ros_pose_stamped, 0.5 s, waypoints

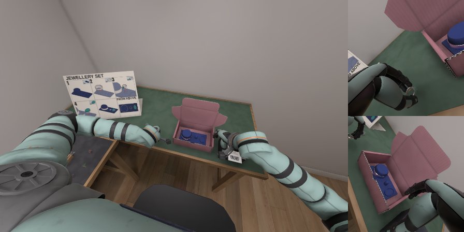R 383 -100 142, 0 1 -100, 92 39 0, 71, tips 13 -3 105, 18 81 105, 3 81 105. L 391 207 52, 2 0 -100, -94 -33 -1, 18, tips 13 -24 105, 18 -55 106, 4 -54 105. Base. Head 16 47. Camera 87 22 627, 63 19 -75, 27 -96 -1
right_pose: {position: {x: 0.3828, y: -0.1002, z: 0.1419}, orientation: {x: -0.554, y: -0.832, z: -0.003, w: 0.001}}
right_gripper: {position: 0.0711}
right_thumb: {thumb_x: 0.0127, thumb_y: -0.0027, thumb_z: 0.1046}
right_index: {index_x: 0.0179, index_y: 0.0808, index_z: 0.1054}
right_middle: {middle_x: 0.0033, middle_y: 0.0811, middle_z: 0.1052}
left_pose: {position: {x: 0.3910, y: 0.2071, z: 0.0525}, orientation: {x: -0.815, y: 0.579, z: -0.008, w: 0.003}}
left_gripper: {position: 0.0176}
left_thumb: {thumb_x: 0.0129, thumb_y: -0.0243, thumb_z: 0.1046}
left_index: {index_x: 0.0181, index_y: -0.0546, index_z: 0.1057}
left_middle: {middle_x: 0.0035, middle_y: -0.0544, middle_z: 0.1053}
base: {forward: 0.0000, left: 0.0000, turn_left: 0.000}
head: {pan: 0.275, tilt: 0.816}

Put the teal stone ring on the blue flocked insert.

right_pose: {position: {x: 0.3778, y: -0.1006, z: 0.1415}, orientation: {x: -0.554, y: -0.833, z: -0.001, w: 0.003}}
right_gripper: {position: 0.0710}
right_thumb: {thumb_x: 0.0128, thumb_y: -0.0021, thumb_z: 0.1047}
right_index: {index_x: 0.0178, index_y: 0.0809, index_z: 0.1054}
right_middle: {middle_x: 0.0033, middle_y: 0.0813, middle_z: 0.1052}
left_pose: {position: {x: 0.4276, y: 0.1307, z: 0.1055}, orientation: {x: -0.626, y: 0.780, z: -0.005, w: 0.005}}
left_gripper: {position: 0.0030}
left_thumb: {thumb_x: 0.0132, thumb_y: -0.0272, thumb_z: 0.1040}
left_index: {index_x: 0.0180, index_y: -0.0531, index_z: 0.1054}
left_middle: {middle_x: 0.0035, middle_y: -0.0532, middle_z: 0.1054}
base: {forward: -0.0001, left: 0.0000, turn_left: 0.000}
